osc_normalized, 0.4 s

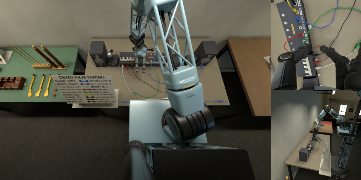R 637 132 206, 5 -22 -97, -97 22 -10, 25, tips 0 -25 176, 30 124 157, 0 23 178, -30 124 158. Base. Head 0 69. Camera -4 204 1105, 36 0 -93, 0 -100 0

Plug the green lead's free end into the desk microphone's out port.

[-0.427, -0.142, -0.122, 0.330, -0.071, 0.154, 0.67, 0.000, 0.000, 0.000, 0.000, 0.000, 0.000, 0.000, 0.000, 0.000, 0.000, 0.000, 0.000, 0.000, 0.000, 0.000, 0.000, 0.000]
